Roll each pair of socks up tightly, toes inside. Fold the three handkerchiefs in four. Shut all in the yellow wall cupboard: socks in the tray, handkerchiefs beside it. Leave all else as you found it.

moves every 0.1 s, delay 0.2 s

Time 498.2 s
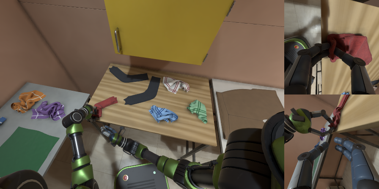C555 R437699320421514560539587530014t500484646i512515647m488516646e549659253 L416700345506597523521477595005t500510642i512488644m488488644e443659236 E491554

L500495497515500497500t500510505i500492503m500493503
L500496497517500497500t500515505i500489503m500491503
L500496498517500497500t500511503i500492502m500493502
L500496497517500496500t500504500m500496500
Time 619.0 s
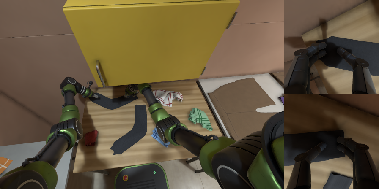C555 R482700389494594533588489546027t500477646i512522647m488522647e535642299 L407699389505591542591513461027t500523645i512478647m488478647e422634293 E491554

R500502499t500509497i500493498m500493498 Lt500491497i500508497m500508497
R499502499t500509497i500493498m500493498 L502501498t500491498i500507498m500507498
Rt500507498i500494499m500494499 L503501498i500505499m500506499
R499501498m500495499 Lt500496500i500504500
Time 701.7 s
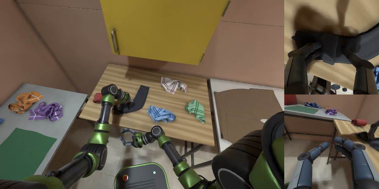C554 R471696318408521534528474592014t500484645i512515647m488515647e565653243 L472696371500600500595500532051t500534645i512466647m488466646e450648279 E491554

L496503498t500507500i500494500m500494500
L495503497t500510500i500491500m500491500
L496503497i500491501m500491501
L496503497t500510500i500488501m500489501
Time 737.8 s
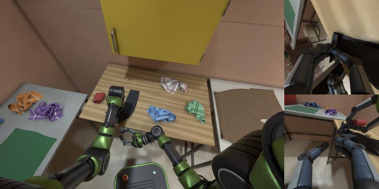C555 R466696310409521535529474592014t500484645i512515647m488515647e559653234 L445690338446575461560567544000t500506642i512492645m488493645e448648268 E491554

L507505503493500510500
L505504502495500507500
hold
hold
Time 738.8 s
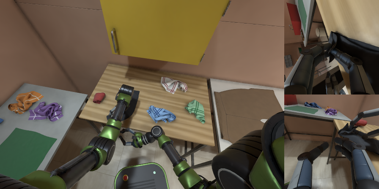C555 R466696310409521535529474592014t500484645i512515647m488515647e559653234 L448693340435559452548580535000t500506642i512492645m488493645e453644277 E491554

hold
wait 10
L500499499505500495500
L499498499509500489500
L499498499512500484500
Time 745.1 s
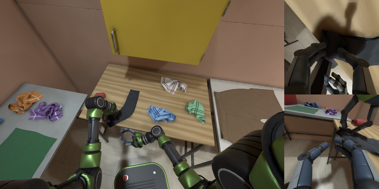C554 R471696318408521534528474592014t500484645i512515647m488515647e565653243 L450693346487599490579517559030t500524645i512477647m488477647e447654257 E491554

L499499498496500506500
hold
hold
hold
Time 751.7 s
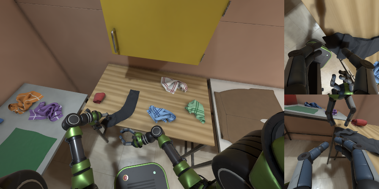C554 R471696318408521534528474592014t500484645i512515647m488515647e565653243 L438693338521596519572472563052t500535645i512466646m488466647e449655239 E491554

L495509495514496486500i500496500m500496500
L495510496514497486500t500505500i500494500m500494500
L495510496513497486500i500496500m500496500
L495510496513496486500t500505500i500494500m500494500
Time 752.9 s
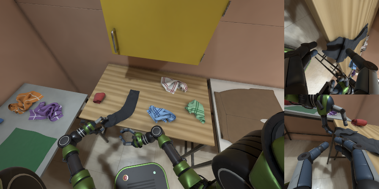C554 R471696318408521534528474592014t500484645i512515647m488515647e565653243 L437700339550568554546426550074t500546645i512455646m488455647e454655235 E491554

L508502507505499496500t500497500i500503500
L505500504502500499500t500496500i500503500m500503500
L502497500498501502500i500503500m500503500
L499494497495501505500t500497500
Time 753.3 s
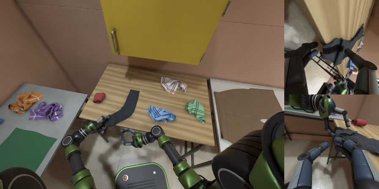C554 R471696318408521534528474592014t500484645i512515647m488515647e565653243 L439701342553562558542422546068t500543645i512458646m488457647e453655235 E491554

L498493496494501506500t500493500i500505500m500505500
L497493496494501506500t500499500i500501500m500501500
L497493496493501506500t500495500i500504500m500504500
L498493497492502507500t500499500
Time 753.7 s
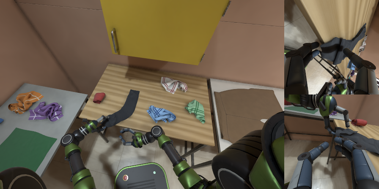C554 R471696318408521534528474592014t500484645i512515647m488515647e565653243 L439699341550567554546426549060t500538645i512461646m488461647e453655235 E491554

L499493498491503509500t500496500
L500493500491504510500t500499500i500503500m500503500
L500493500490505511500t500496500
L501493500490505511500t500499500i500503500m500503500
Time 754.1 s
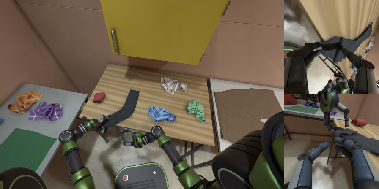C554 R471696318408521534528474592014t500484645i512515647m488515647e565653243 L438697340545576546553435554055t500535645i512464646m488464647e453655235 E491554

L501493500490505510500t500497500
L504494501492505508500t500493498i500506499m500506499
L506495502494505507500t500498500i500503500m500503500
L509496503495505506500t500497500i500503500m500503500
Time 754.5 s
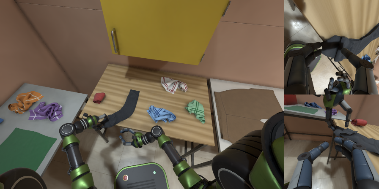C554 R471696318408521534528474592014t500484645i512515647m488515647e565653243 L438696340538586535563449558049t500533645i512467647m488466647e451655236 E491554

L510497503496505505500t500502501i500500501m500500501
L510497503496505505500
L509497502497505504500
L507497502498504503500t500501500
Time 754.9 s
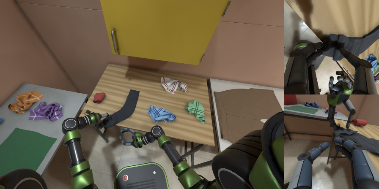C554 R471696318408521534528474592014t500484645i512515647m488515647e565653243 L441695341534590527570456557044t500530645i512470647m488469647e449655239 E491554

hold
Li500502499
hold
Li500504499
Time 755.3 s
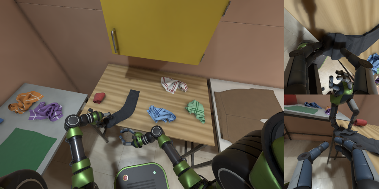C554 R471696318408521534528474592014t500484645i512515647m488515647e565653243 L443694342532592524574460555047t500532645i512466647m488469647e448655240 E491554

Li500505499
L500499499498500502500
L500498499495500507500i500506499
L499498499492500511500t500503500i500503499m500497500
L499498499491500513500i500498500
L499498498491500513500i500496500
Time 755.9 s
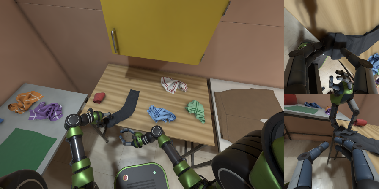C554 R471696318408521534528474592014t500484645i512515647m488515647e565653243 L443694342530593522574463556045t500532645i512469646m488469647e448655241 E491554

L499497498490500514500
L499498498490500514500t500503500i500496500m500498499
L500498499489500515500
L501498500489500515500t500502500
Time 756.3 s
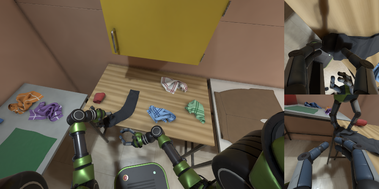C554 R471696318408521534528474592014t500484645i512515647m488515647e565653243 L442694341516598512579481559050t500534645i512468646m488466647e447655243 E491554

L501498500489500516500m500499500
L501499500491500513500
L500499499494500508500
hold
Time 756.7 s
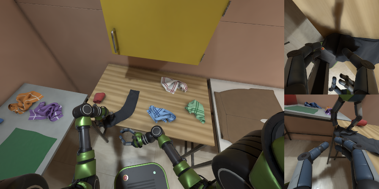C554 R471696318408521534528474592014t500484645i512515647m488515647e565653243 L442694341498600499580502560055t500537645i512465646m488465646e446655248 E491554

L500499499499500501500
hold
hold
hold
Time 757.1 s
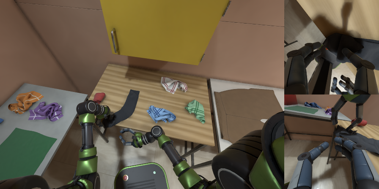C554 R471696318408521534528474592014t500484645i512515647m488515647e565653243 L441694340491599493580511559055t500537645i512465646m488465646e446655250 E491554

L500501499
L500502499
L500503499
L500503499
L499503497
L498503495
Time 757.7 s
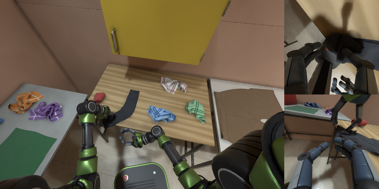C554 R471696318408521534528474592014t500484645i512515647m488515647e565653243 L441694341491599493580511559055t500537645i512465646m488465646e446655250 E491554

L496503493
L496503492
L496503492
L496502492
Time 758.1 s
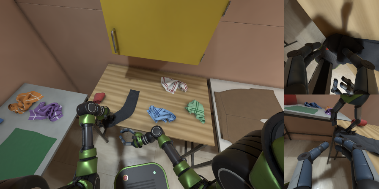C554 R471696318408521534528474592014t500484645i512515647m488515647e565653243 L441695340492599494580511559055t500537645i512465646m488465646e446655249 E491554

L496502492t500499500
L496502491
L496501491t500498500
L496501492
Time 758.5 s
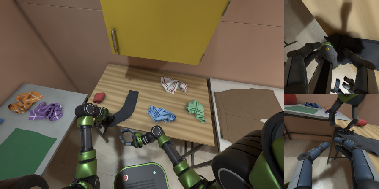C554 R471696318408521534528474592014t500484645i512515647m488515647e565653243 L440695338492599494580510560056t500538645i512465646m488465646e446655248 E491554

L497501494
hold
Lt500498501
hold
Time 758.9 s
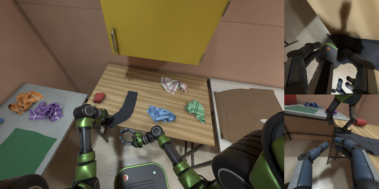C554 R471696318408521534528474592014t500484645i512515647m488515647e565653243 L438695336492599494580510559055t500537645i512465646m488465646e447655246 E491554

hold
hold
L497502498503499496500
L494502498507498490500t500499500
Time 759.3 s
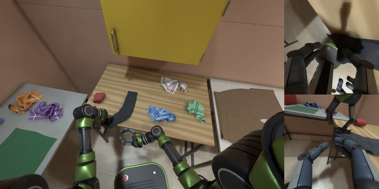C554 R471696318408521534528474592014t500484645i512515647m488515647e565653243 L438695336492599494580510559055t500536646i512465646m488465646e447655246 E491554

L492502497511497486500
L491501498513496485500
L491500498513496484500
L491500498513496484500
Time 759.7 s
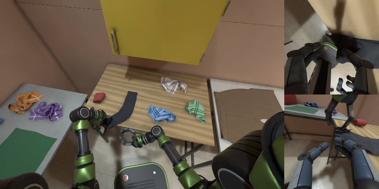C554 R471696318408521534528474592014t500484645i512515647m488515647e565653243 L437696335500600500579500561054t500536646i512465646m488465646e447655243 E491554

L491500498513496484500t500501499
L492501498513496484500t500504499i500496500m500497500
L495503499514496485500t500505499m500496500
L498506499514496485500t500504500
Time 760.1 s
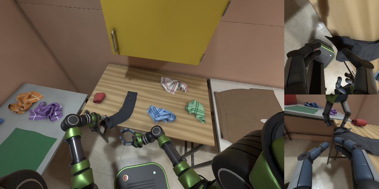C554 R471696318408521534528474592014t500484645i512515647m488515647e565653243 L435696335518597515574476563054t500535646i512465646m488465646e449655239 E491554

L500508498514495485500t500504500i500496500m500496500
L500509498514495485500t500504500i500496500m500496500
L500509498515495486500t500505500i500495500m500495500
L501510498515495486500
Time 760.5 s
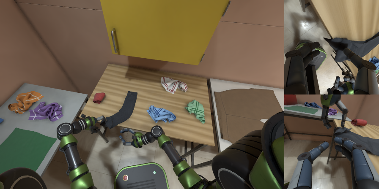C554 R471696318408521534528474592014t500484645i512515647m488515647e565653243 L434697336534589531565454560063t500540645i512461646m488461646e452655236 E491554

L501509498515495486500t500504500i500495500m500495500
L501509499514495486500
L502508500512496488500t500504500i500496500m500496500
L503507501509497491500i500497500m500497500
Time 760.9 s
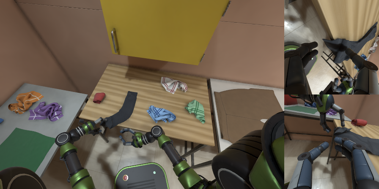C554 R471696318408521534528474592014t500484645i512515647m488515647e565653243 L434700336545576547553435554072t500545645i512456646m488456646e454655234 E491554

L504505502507498493500t500503500i500497500m500497500
L504504503506498494500t500503500i500497500m500497500
L504504503507498495500t500503500i500497500m500497500
L504505503506498495500
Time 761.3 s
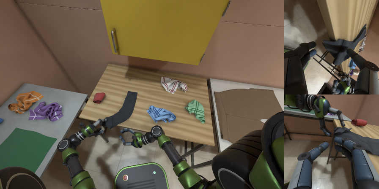C554 R471696318408521534528474592014t500484645i512515647m488515647e565653243 L435702336552563558542423547080t500549645i512452646m488452646e454655235 E491554

hold
L502501501502499498500
L501500500
hold
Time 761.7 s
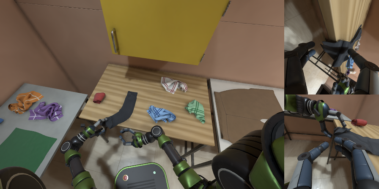C554 R471696318408521534528474592014t500484645i512515647m488515647e565653243 L436704338554556563536417543085t500552645i512450646m488450646e453655236 E491554

hold
hold
L501499501
L502500503500499500500
L502500505
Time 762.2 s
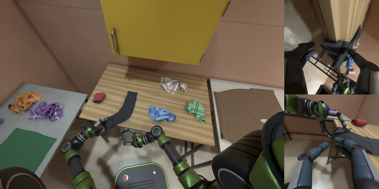C554 R471696318408521534528474592014t500484645i512515647m488515647e565653243 L436704338554556563536417543085t500552645i512449646m488449646e453655236 E491554

L503500505501498500500
L503500506501498500500
L503500506500498500500
L503499506500498500500
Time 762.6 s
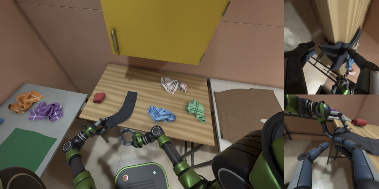C554 R471696318408521534528474592014t500484645i512515647m488515647e565653243 L437704340553555564535417543085t500552645i512449646m488449646e453655236 E491554

L503499506500498500500t500503500i500497500m500497500
L503499506500498500500
L503500506500498500500
L503500506500498500500
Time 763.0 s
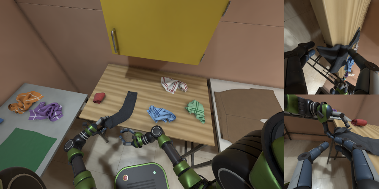C554 R471696318408521534528474592014t500484645i512515647m488515647e565653243 L438704342552555565534417544088t500553645i512448646m488448647e453655235 E491554

L503500506501498500500
L503500506501497500500
L503500506
L503500506500498500500
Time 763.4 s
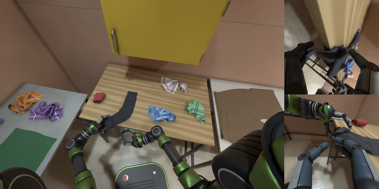C554 R471696318408521534528474592014t500484645i512515647m488515647e565653243 L439704344550555567533417544091t500554645i512447646m488447647e453655235 E491554

L502498504
L500496500
L499495497500499500500t500497500i500503500m500503500
L499494495t500496500
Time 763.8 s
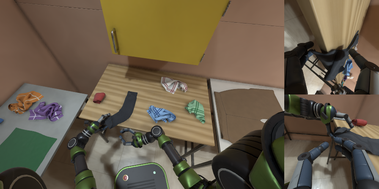C554 R471696318408521534528474592014t500484645i512515647m488515647e565653243 L439704346549555568532417545091t500554645i512447646m488447647e452655235 E491554

L499494495t500498500m500502500
L498494494t500498500i500502500m500502500
L498494494t500496500i500504500m500503500
L498494494t500499500i500502500m500502500
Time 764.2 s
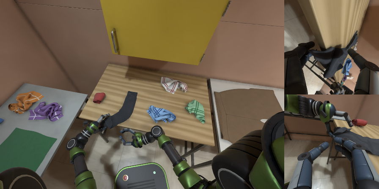C554 R471696318408521534528474592014t500484645i512515647m488515647e565653243 L439702345548555568532417545085t500552645i512449646m488449646e453655234 E491554

L499494495t500497500i500503500m500504500
L499494494t500496500i500503500
L499494494499501501500t500498500i500502500
L499494494t500495500i500504500m500503500
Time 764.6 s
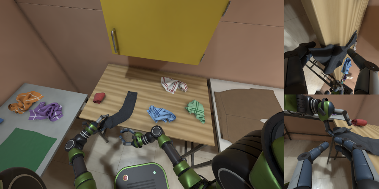C554 R471696318408521534528474592014t500484645i512515647m488515647e565653243 L438701343548555568532417545080t500549645i512452646m488452646e454654233 E491554

L498495494499502501500t500499500i500501500m500501500
L498495494499502501500t500495500i500504500m500504500
L498495494t500499500i500501500m500501500
L499495494499502501500t500495500i500504500m500503500
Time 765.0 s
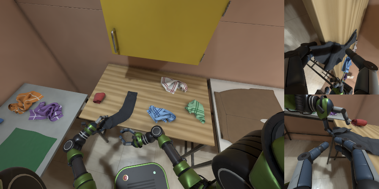C554 R471696318408521534528474592014t500484645i512515647m488515647e565653243 L438699341549556567533417546073t500545645i512455646m488455646e455654232 E491554

L499495493t500498500m500503500
L499494494498502502500t500498500i500502500m500502500
L500493495497504503500t500494500i500505500m500505500
L501493497495505504500t500496500i500505500m500505500
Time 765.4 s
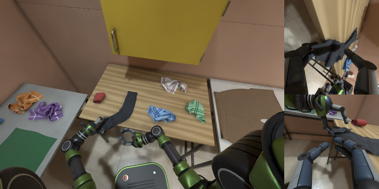C554 R471696318408521534528474592014t500484645i512515647m488515647e565653243 L437698340549558565535418546066t500541645i512458646m488458646e456654232 E491554

L501493497495506504500t500496500i500505500m500505500
L501494497494506504500t500497500i500505500m500505500
L501493497495506505500i500501500m500501500
L502493499494507506500t500494500i500504500m500504500
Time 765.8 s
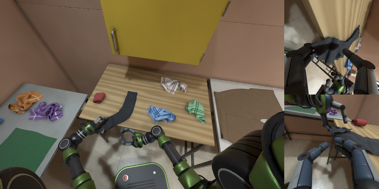C554 R471696318408521534528474592014t500484645i512515647m488515647e565653243 L437696338550563559541422548057t500537645i512463646m488462646e456654232 E491554

L504493501493508507500t500499500i500501500m500501500
L505494502492509508500t500496500i500504500m500504500
L506494503492509508500t500498500i500504500m500504500
L505495503493507507500t500497500i500502500m500502500
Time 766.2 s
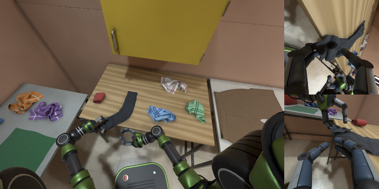C554 R471696318408521534528474592014t500484645i512515647m488515647e565653243 L438694338550570550550429550051t500533645i512466646m488465647e454654234 E491554

Lt500493498i500505499m500505499
Lt500498500i500501500m500502500
Lt500495499i500504499m500505499
Lt500503501i500500501m500500501
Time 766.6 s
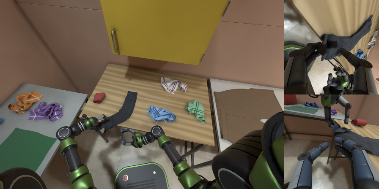C554 R471696318408521534528474592014t500484645i512515647m488515647e565653243 L439693339548577541558437551042t500528644i512470646m488469646e452655236 E491554

hold
L500500499t500504501
hold
hold
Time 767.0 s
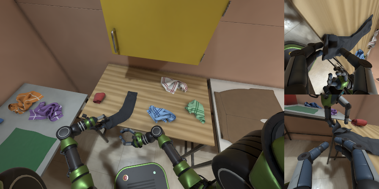C554 R471696318408521534528474592014t500484645i512515647m488515647e565653243 L439693339548577541559437551043t500530645i512470647m488470647e452655236 E491554

L502500500496501505500
L504500501492501510500
L506499502489502514500
L506499503488502515500
L506499503488502516500
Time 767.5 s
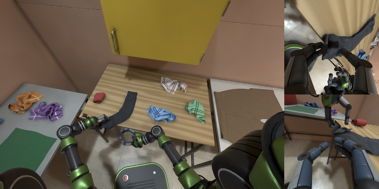C554 R471696318408521534528474592014t500484645i512515647m488515647e565653243 L440693339545581538562441552044t500531646i512470647m488470647e451655236 E491554

L506500503487501516500t500499500i500501500m500501500
L506500502487501516500t500496499i500504499m500504499
L506500502488501515500t500499500i500501500m500501500
L506499502490501513500t500496499i500504499m500504499
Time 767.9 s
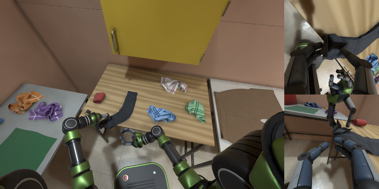C554 R471696318408521534528474592014t500484645i512515647m488515647e565653243 L441694340530592525571461558044t500531646i512470647m488470647e449655238 E491554

L506498503492501511500t500501500i500500501m500501500
L505497503493501509500t500497500i500503500m500503500
L505497503494501508500t500501500i500499500m500499500
L504498502494501508500t500496499i500503499m500503499
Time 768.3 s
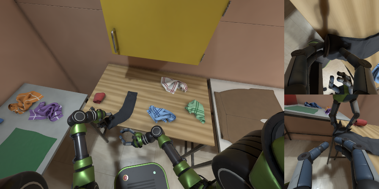C554 R471696318408521534528474592014t500484645i512515647m488515647e565653243 L443694340516598512577480561038t500528645i512473646m488473646e448655242 E491554

L505498502494501507500t500498500i500502500m500502500
L504497501497501503500i500503500
L503497501501501499500t500500501i500501501
L502498500504501496500t500497500i500502500m500502500
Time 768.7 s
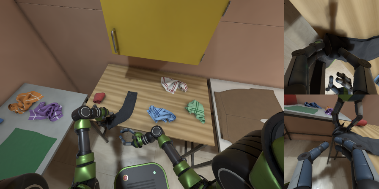C554 R471696318408521534528474592014t500484645i512515647m488515647e565653243 L444694341506600505579492561034t500526644i512475646m488475646e447655245 E491554

L501498500505501494500t500498500m500503500
L501498500505501494500t500498499i500503499
L501498500504501494500t500499500i500501500
L502499500503501496500t500497499i500503499m500502499
